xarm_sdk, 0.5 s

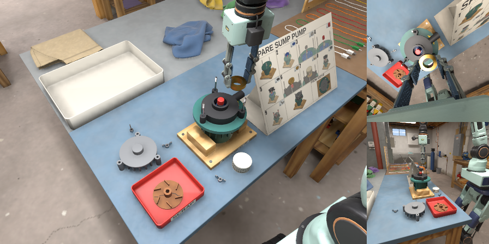R 463 -91 278, 0 -1 -100, -23 -97 1, 45. Base. Camera 65 292 724, 57 -30 -76, -50 -87 -3
arm.set_servo_cartesian([462.7, -90.7, 277.7, 179.7, -0.2, -13.2])
arm.set_gripper_position(279)
base.move(0.0, 0.0, 0.0)

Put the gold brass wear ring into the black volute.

arm.set_servo_cartesian([491.2, -62.8, 217.3, 180.0, -0.6, -13.2])
arm.set_gripper_position(219)
